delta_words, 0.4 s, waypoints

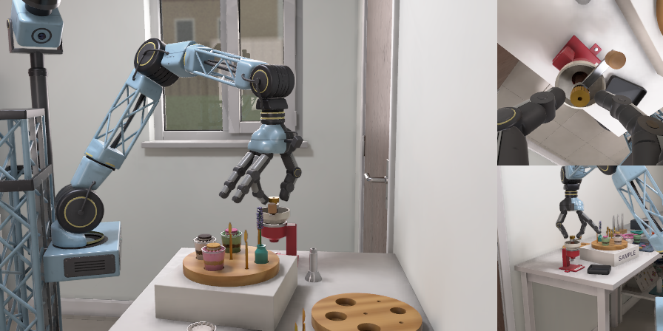R 60 240 1223, 1 100 1, -85 1 -53, 37, tips 0 -31 175, 30 124 157, 0 29 178, -30 125 157. Camera 417, 0 14 99, 100 1 0

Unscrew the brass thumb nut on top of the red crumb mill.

R right 1 down 1 cw 36 close 14t500508500i500500500m500491500r500500500
